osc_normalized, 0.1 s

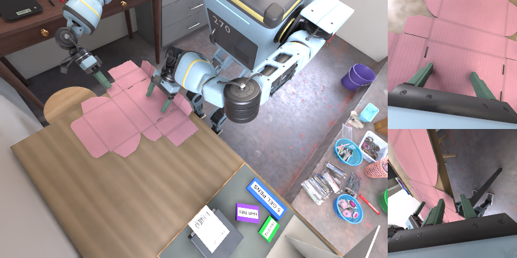R 574 -240 767, -14 70 -70, 0 -71 -71, 38. L 469 -38 778, 51 -1 -86, -2 -100 0, 89. Base. Camera 741 332 1448, -40 -23 -89, -71 69 15

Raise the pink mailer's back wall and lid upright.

[0.000, 0.033, -0.001, 0.000, 0.000, 0.000, 0.31, 0.000, 0.000, 0.000, 0.000, 0.000, 0.000, -0.63, 0.000, 0.000, 0.000]
